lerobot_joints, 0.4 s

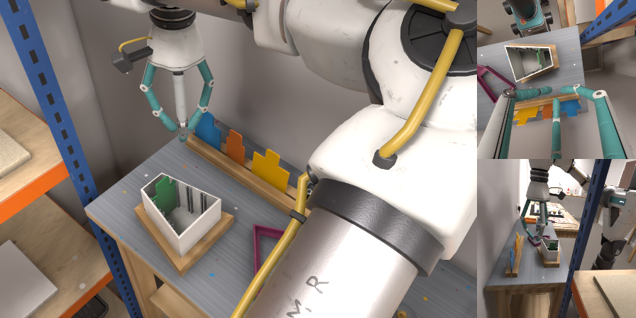R joints 125 8 -103 100 118 -78 40, 513 114 1004, -1 0 -100, 71 71 0, 20, tips 0 -17 199, 14 8 199, -14 8 199. Torso joints 285. Camera 154 -228 1503, 55 35 -76, 58 -82 4
{"j1.pos": 124.5, "j2.pos": 8.1, "j3.pos": -103.0, "j4.pos": 99.7, "j5.pos": 118.0, "j6.pos": -78.1, "j7.pos": 40.3, "grip.pos": 11, "thumb_x.pos": 0.0, "thumb_y.pos": -16.8, "thumb_z.pos": 199.0, "index_x.pos": 13.7, "index_y.pos": 8.3, "index_z.pos": 199.5, "middle_x.pos": -14.1, "middle_y.pos": 7.9, "middle_z.pos": 199.0, "t1.pos": 285.4}

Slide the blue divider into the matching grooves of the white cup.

{"j1.pos": 122.6, "j2.pos": -0.1, "j3.pos": -109.8, "j4.pos": 80.9, "j5.pos": 120.8, "j6.pos": -77.2, "j7.pos": 67.6, "grip.pos": 11, "thumb_x.pos": 0.0, "thumb_y.pos": -16.8, "thumb_z.pos": 199.0, "index_x.pos": 13.8, "index_y.pos": 8.2, "index_z.pos": 199.5, "middle_x.pos": -14.3, "middle_y.pos": 8.7, "middle_z.pos": 198.9, "t1.pos": 285.2}
